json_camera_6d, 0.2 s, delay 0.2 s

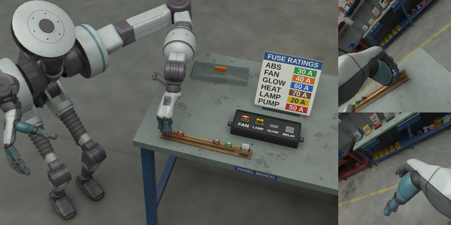R -432 135 1495, 76 60 23, -55 79 -25, 119, tips 21 -14 152, 30 130 154, 6 130 155. L -4 69 1950, 13 76 64, 32 -64 70, 7, tips 21 -45 154, 33 -73 155, 9 -73 154. Base. Camera 1494, -1 -70 -72
{"right": {"position": [-0.432, 0.135, 1.495], "rotation": [0.331, -0.068, -0.941, -0.553, 0.795, -0.251], "gripper": 0.119, "thumb": [0.021, -0.014, 0.152], "index": [0.030, 0.130, 0.154], "middle": [0.006, 0.130, 0.155]}, "left": {"position": [-0.004, 0.069, 1.950], "rotation": [-0.939, -0.114, 0.324, 0.318, -0.644, 0.696], "gripper": 0.007, "thumb": [0.021, -0.045, 0.154], "index": [0.033, -0.073, 0.155], "middle": [0.009, -0.073, 0.154]}, "base": [0.000, 0.000, 0.000]}

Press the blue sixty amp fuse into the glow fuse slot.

{"right": {"position": [-0.432, 0.135, 1.495], "rotation": [0.331, -0.067, -0.941, -0.553, 0.795, -0.251], "gripper": 0.119, "thumb": [0.021, -0.014, 0.152], "index": [0.030, 0.130, 0.154], "middle": [0.006, 0.130, 0.155]}, "left": {"position": [-0.003, 0.061, 1.943], "rotation": [-0.939, -0.114, 0.324, 0.318, -0.644, 0.696], "gripper": 0.000, "thumb": [0.023, -0.062, 0.148], "index": [0.033, -0.065, 0.152], "middle": [0.008, -0.066, 0.152]}, "base": [0.000, 0.000, 0.000]}
